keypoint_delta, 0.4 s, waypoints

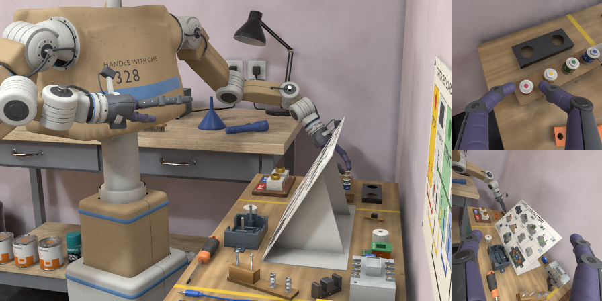R -128 214 1152, 79 14 59, 60 -39 -70, 126, tips 0 -74 146, 0 74 147. L 374 518 1710, 54 74 -40, -59 0 -81, 32, tips 0 25 146, 0 -24 146. Base. Camera 578, 0 26 97, 100 2 0

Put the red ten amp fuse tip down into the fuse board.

R500500500500500500500500500 L502506499496500496502500504t500501500i500499500
